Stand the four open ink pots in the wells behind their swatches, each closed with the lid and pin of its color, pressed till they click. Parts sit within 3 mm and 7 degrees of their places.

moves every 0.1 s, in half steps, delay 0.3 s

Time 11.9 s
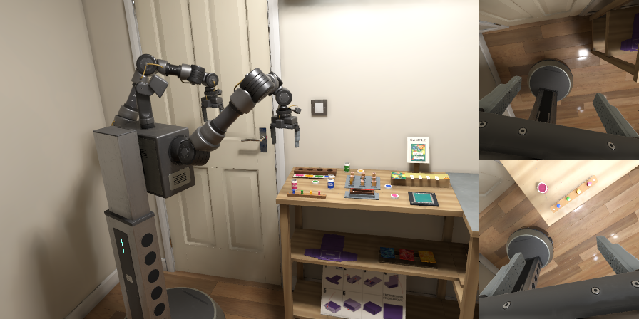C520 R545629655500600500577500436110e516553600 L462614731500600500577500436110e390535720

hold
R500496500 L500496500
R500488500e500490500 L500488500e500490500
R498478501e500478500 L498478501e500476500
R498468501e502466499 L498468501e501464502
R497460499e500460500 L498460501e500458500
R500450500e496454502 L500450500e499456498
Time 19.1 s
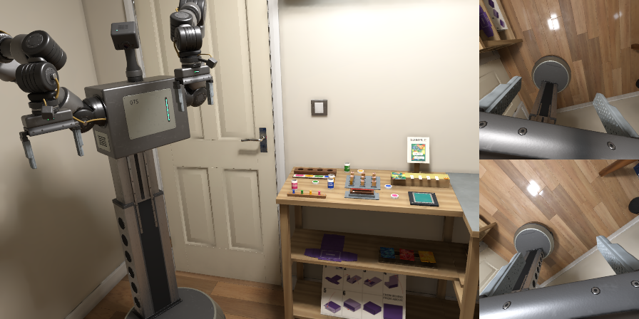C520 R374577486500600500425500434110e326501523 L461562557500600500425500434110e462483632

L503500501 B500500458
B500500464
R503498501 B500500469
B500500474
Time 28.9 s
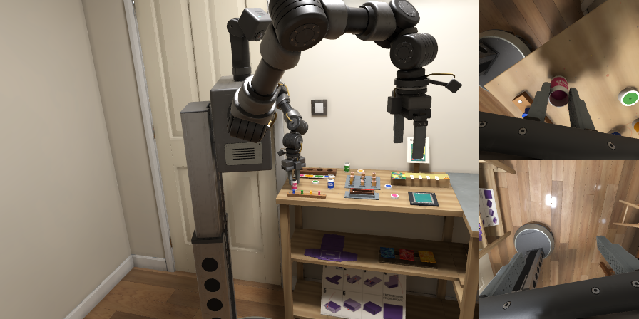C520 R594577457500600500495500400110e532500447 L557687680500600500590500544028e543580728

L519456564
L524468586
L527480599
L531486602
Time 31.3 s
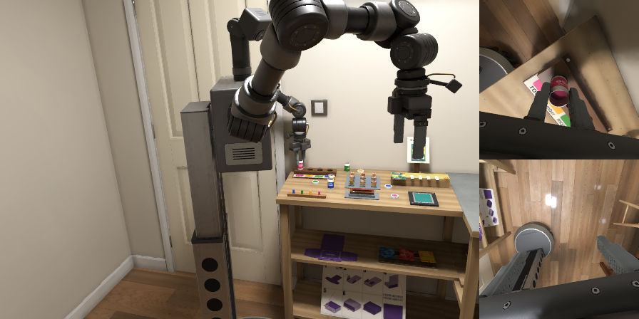C520 R595577457500600500495500400110e532500447 L573681732500600500590500544028e526571734

hold
hold
hold
hold
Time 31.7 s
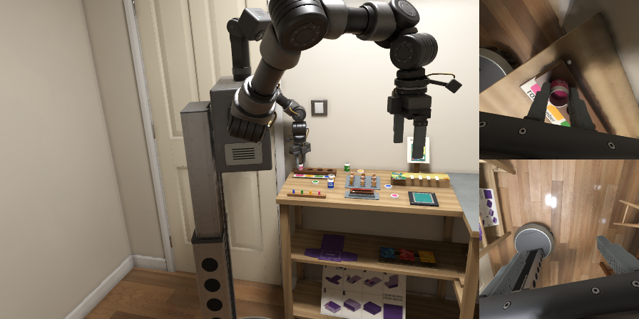C520 R595577457500600500495500400110e532500447 L573686732500600500590500544028e529573733

L500500500498500501511
hold
hold
hold
L499496498
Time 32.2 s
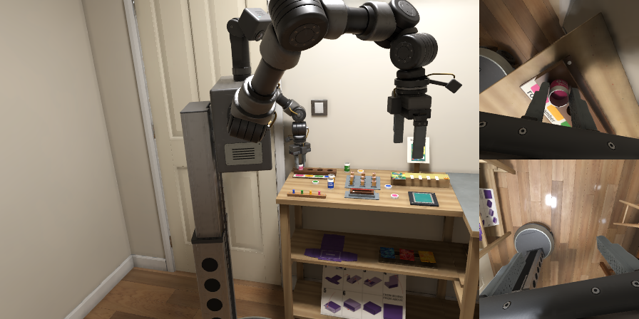C520 R594577457500600500495500400110e532500447 L573686732500600500590500544038e529573733

L499486498
L503472497
L516468480
L530468459500500500513
L548478434e541500493
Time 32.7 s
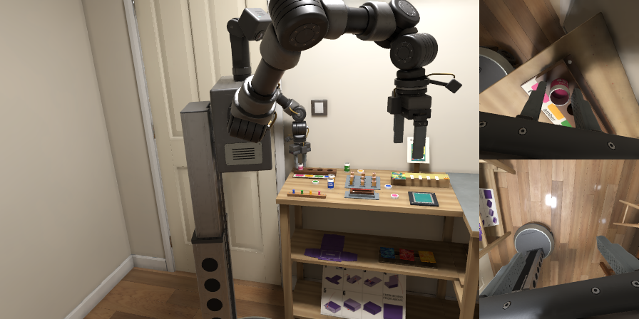C520 R595577457500600500495500400110e532500447 L573685732500600499590500544039e528572733

L558488421e562502487
L563492414e572506480
L562494415e577506476
L561496413
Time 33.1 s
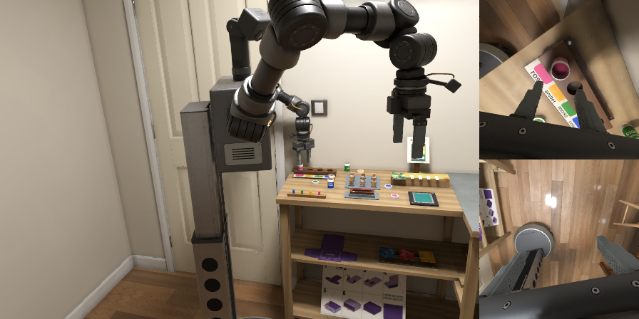C520 R594576457500600500495500400110e532500447 L578679724500600499590500544052e531571733

L563496414
L561498418
L555500424
L541502443
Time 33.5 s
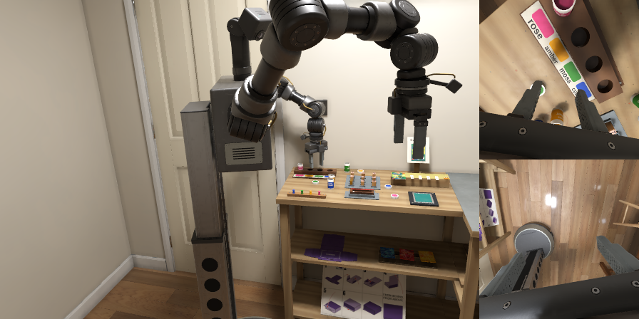C520 R595577457500600500495500400110e532500447 L592677706500600500590500544052e547573728

L524506464
L511504485
hold
hold
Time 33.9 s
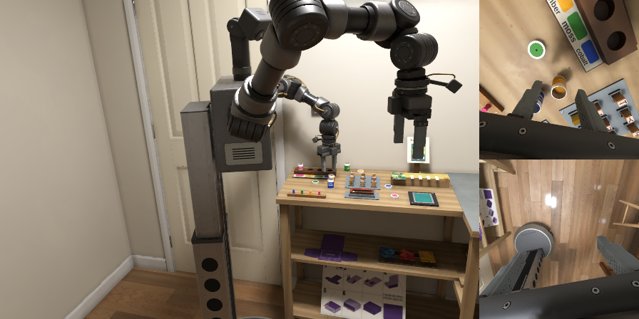C520 R595577456500600500495500400110e532500447 L603677690500600500590500544052e561575720

hold
L500510500
L500522500
L500534500
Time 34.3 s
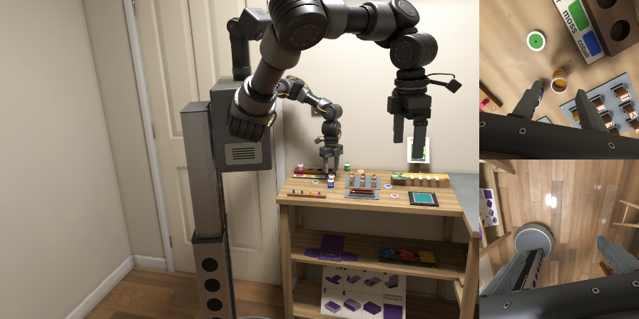C520 R594577457500600500495500400110e532500447 L604678688500600499590500544052e563575719

L500540500
L498534501502500499500
L500524500
hold
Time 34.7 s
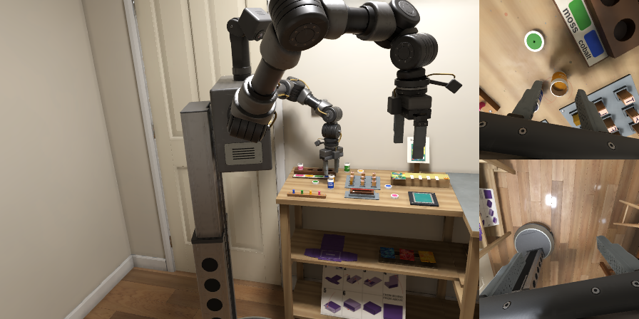C520 R595577456500600500495500400110e532500447 L604682688500600499590501544052e564577718

hold
hold
L500500500500500500472
hold
